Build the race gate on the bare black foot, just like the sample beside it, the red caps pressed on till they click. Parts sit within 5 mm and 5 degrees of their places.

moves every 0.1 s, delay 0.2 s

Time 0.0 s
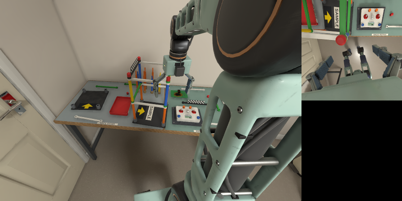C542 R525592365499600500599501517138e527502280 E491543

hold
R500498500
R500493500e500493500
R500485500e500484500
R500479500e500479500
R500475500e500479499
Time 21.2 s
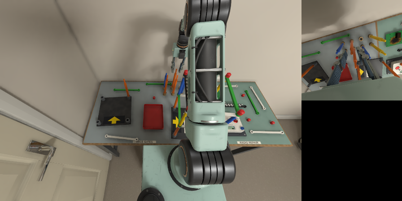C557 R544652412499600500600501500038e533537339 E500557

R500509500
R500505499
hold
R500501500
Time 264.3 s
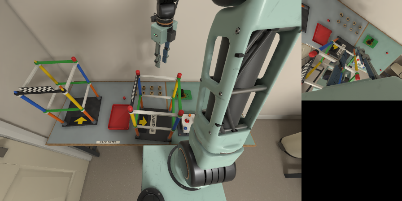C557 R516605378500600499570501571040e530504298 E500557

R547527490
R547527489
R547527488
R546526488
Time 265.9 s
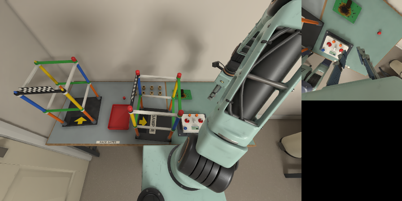C557 R597650356499600500570501571040e563514309 E500557

R546521482
R547521481
R547522481
R547523482
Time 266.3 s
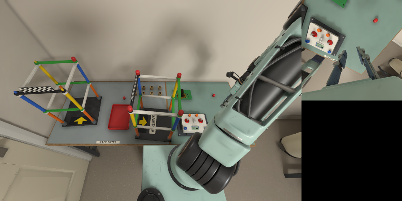C557 R618659348499600500570501571040e577522309 E500557

R547525483e531526500
R546527484
R544529485
R541531486
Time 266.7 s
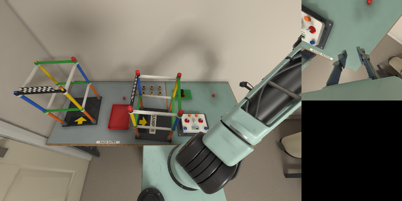C557 R638670340499600500570501571040e591533309 E500557

R532531489
R521529493
R511523497
R505517499
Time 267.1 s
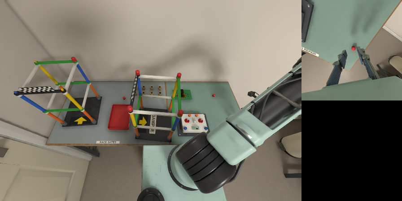C557 R652683336499600500570501571040e602547307 E500557

R501510500
R500505500
hold
R500500500500501500500
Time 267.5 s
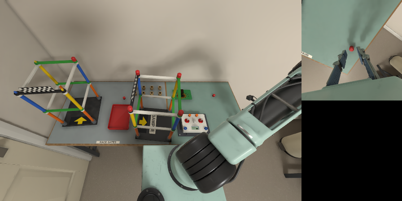C557 R654689335500600500570500571040e605551308 E500557

hold
hold
R499502500
R499504500
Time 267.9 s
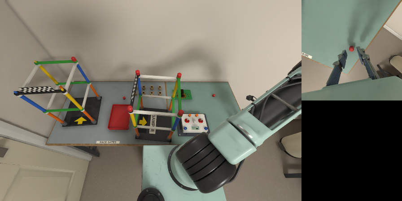C557 R654689335500600500571500570040e604551308 E500557

R499505501
R499505501
R499506500
R499506500
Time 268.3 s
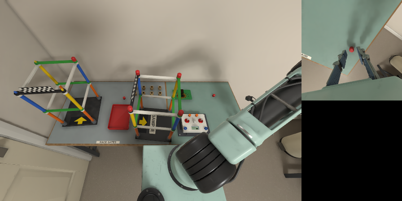C557 R653690335500600500571500570040e605553308 E500557

R500506500
R500505500
R500505500
R500506500
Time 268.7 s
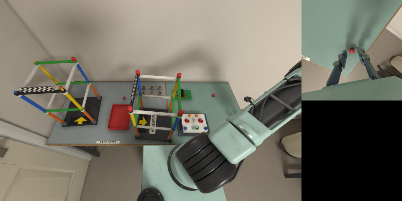C557 R653693335500600500571500570040e605555309 E500557

R500506500
R500504500
hold
hold
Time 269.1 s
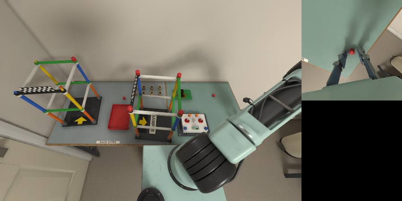C557 R653695335500600500571500570040e606556309 E500557

R500500500500500500474
hold
hold
hold
hold
